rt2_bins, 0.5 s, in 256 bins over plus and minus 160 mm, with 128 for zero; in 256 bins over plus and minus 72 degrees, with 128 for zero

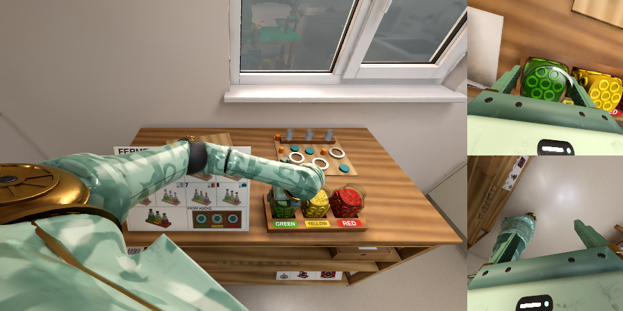R 358 -444 235, 0 0 -100, 0 -100 0, 110. L 487 109 86, 28 20 -94, 60 -80 1, 93. Base. Head 36 45. Camera 106 48 643, 57 42 -71, 59 -81 0

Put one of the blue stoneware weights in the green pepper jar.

0 128 128 128 128 128 128 0 128 127 139 128 128 128 38 128 128 128 128 128
